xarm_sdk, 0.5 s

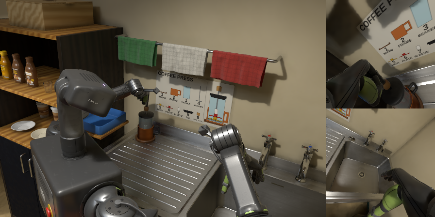R 436 -245 287, 0 0 -100, 100 0 0, 96, tips 15 -12 123, 21 106 124, 4 106 125, -13 107 122, -28 104 102. L 602 554 221, 22 18 -96, -68 -67 -29, 0, tips 21 -44 80, 17 -49 125, 6 -44 75, -10 -40 66, -22 -38 60. Base. Camera -174 -671 832, 54 74 -40, 82 -57 4
right.set_servo_cartesian([435.7, -244.6, 287.2, -180.0, -0.1, 90.0])
right.set_gripper_position(850)
right.move_thumb(15.0, -12.0, 123.1)
right.move_index(21.1, 105.6, 124.2)
right.move_middle(4.0, 106.3, 125.3)
right.move_ring(-12.5, 106.7, 121.6)
right.move_little(-28.1, 104.4, 102.2)
left.set_servo_cartesian([602.1, 553.9, 220.8, -163.3, -1.3, -46.0])
left.set_gripper_position(0)
left.move_thumb(20.9, -44.1, 80.4)
left.move_index(17.2, -49.1, 124.8)
left.move_middle(5.9, -43.9, 74.6)
left.move_ring(-10.3, -40.2, 66.0)
left.move_little(-22.0, -38.5, 59.6)
base.move(0.0, 0.0, 0.0)

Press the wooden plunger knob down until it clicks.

right.set_servo_cartesian([436.5, -244.2, 287.3, -179.9, 0.0, 90.0])
left.set_servo_cartesian([600.2, 555.6, 199.2, -164.6, -0.5, -45.9])
left.move_thumb(20.9, -44.0, 80.4)
left.move_index(17.3, -46.4, 123.6)
left.move_middle(5.9, -43.9, 74.5)
left.move_ring(-10.3, -39.9, 66.8)
left.move_little(-21.8, -38.2, 60.4)
